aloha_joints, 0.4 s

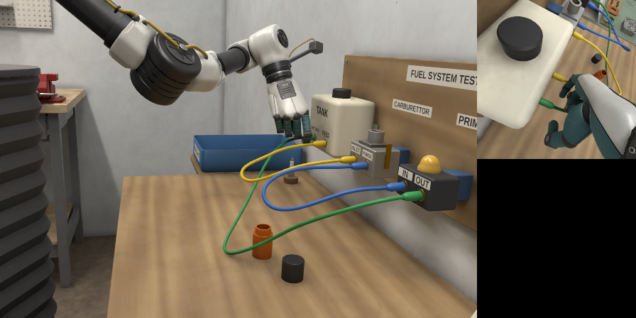R joints 15 47 81 21 -107 145, 380 -621 167, 38 -10 -92, -83 -48 -29, 28, tips 16 19 107, 17 80 107, 7 44 70, -10 41 61, -22 39 56. Torso joints 445. Base. Camera -601 -777 368, 93 28 -25, 30 -95 3
[0.264, 0.812, 1.409, 0.363, -1.859, 2.530, 0.29, 0.016, 0.019, 0.107, 0.017, 0.080, 0.107, 0.007, 0.044, 0.070, -0.010, 0.041, 0.061, -0.022, 0.039, 0.056, 0.445, 0.000, 0.000, 0.000]

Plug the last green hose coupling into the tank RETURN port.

[0.089, 0.915, 1.745, 0.485, -1.908, 2.504, 0.29, 0.016, 0.017, 0.107, 0.016, 0.078, 0.107, 0.007, 0.044, 0.073, -0.010, 0.041, 0.065, -0.021, 0.039, 0.059, 0.445, 0.000, 0.000, 0.000]
